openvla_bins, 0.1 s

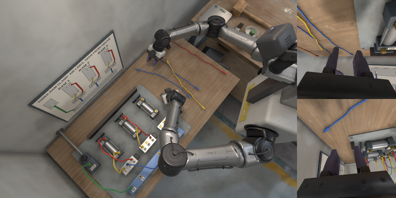R 21 -235 1146, -33 60 73, 73 65 -21, 35. L 109 -24 1098, -18 -15 97, -92 38 -12, 36. Base. Camera 1170, 0 -31 -95

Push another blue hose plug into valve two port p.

126 126 128 134 128 115 96 132 128 129 119 132 126 98 128 128 128
